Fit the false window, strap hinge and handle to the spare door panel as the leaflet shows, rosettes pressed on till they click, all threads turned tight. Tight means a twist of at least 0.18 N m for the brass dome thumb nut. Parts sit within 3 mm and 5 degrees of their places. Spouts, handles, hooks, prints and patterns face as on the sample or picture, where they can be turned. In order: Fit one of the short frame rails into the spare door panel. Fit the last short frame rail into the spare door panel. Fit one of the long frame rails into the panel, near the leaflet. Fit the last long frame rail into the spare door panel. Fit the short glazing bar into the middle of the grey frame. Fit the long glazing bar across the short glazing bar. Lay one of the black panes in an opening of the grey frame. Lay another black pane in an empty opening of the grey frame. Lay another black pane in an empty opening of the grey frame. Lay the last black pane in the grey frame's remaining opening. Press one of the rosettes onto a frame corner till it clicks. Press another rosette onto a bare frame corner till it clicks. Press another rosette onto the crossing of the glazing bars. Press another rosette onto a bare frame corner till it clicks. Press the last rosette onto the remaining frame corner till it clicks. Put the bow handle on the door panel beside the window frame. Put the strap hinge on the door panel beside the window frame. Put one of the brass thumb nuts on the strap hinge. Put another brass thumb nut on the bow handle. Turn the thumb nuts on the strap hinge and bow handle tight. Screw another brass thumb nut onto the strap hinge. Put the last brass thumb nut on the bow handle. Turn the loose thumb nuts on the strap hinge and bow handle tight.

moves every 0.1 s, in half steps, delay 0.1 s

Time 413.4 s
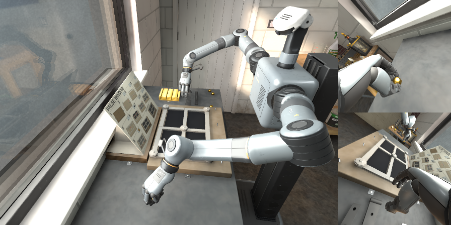C535 R525660542500600498460499408054t517512624i527582625m506582625r487540566e612580577 L485666354500600500574500567018t516472623i525437625m506439625r486457556e579579334

R461498535501538501500
R461500535500538500500e494496497
R459500536500536500500 Le500492503
R458498535501536501500
R458500535501536501500
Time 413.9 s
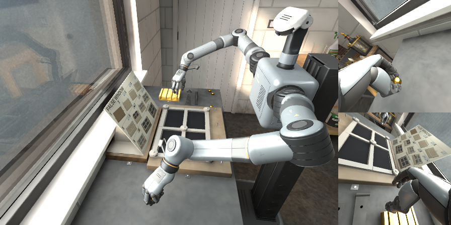C535 R513659552500600499430499428054t517512624i527582625m506582625r487540566e610580577 L485665354500600500574500567018t516472623i525437625m506439625r486457556e578578334

R459500536500536503500
R461500535501536501500
R461500535500536500500
R458500535500536500500
R457502536501536501500
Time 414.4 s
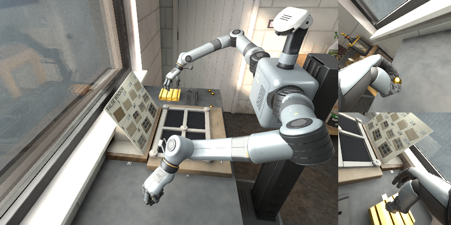C535 R502659563499600499410499457054t517512624i527582625m506582625r487540566e606581576 L485666354500600500574500567018t516472623i525437625m506439625r486457556e578578334

R459504536501536501500
R461502535501536501500e474498493 Lt502491498
R459504536501538501500
R458506535501538501500
R459508533500536500500
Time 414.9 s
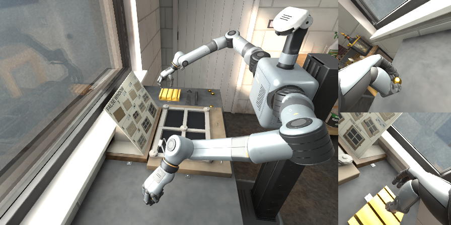C535 R490660573499600500400499491054t517512624i527582625m506582625r487540566e598582574 L485666354500600500574500567018t517472623i525437625m506439625r486457556e578578334

R463510532500532500500
R472516526501526501500
R484510515501516501500
hold
hold
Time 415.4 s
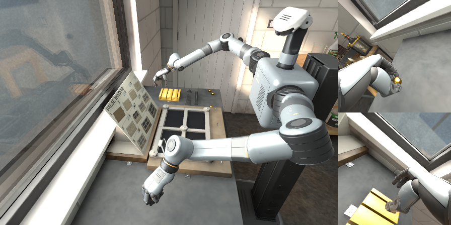C535 R483663579498600501401498514054t517512624i527582625m506582625r487540566e592585573 L485666354500600500574500567018t517472623i525437625m506439625r486457556e578578334

hold
hold
hold
B497500500
B488500500
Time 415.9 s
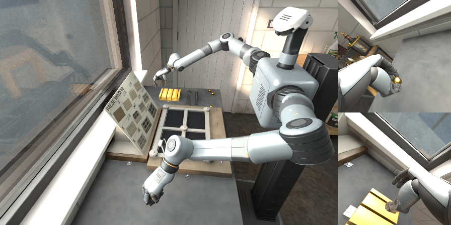C535 R483663579498600501401498514054t517512624i527582625m506582625r487540566e593585573 L486666354501600500574499567018t517472623i525437625m506439625r486457556e579578334

B476500500
B464500500
B454500500
B445500500
B441500500
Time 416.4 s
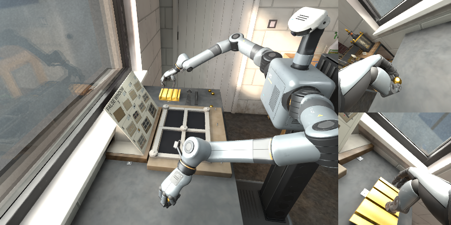C535 R504663576498600501401498514054t517512624i527582625m506582625r487540566e614585570 L507666351501600500574500567018t517472623i525437625m506439625r486457556e599578332

B437500500
B438500500
B440500500
B445500500
B453500500
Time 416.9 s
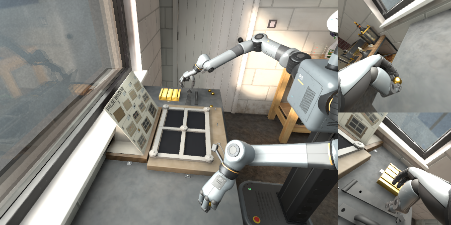C535 R538662572498600501401498514054t517512624i527582625m506582625r487540566e647585566 L540665347500600500574500567018t517472623i525437625m506439625r486457556e633578327

B462500500
B474500499
B486500499
hold
hold
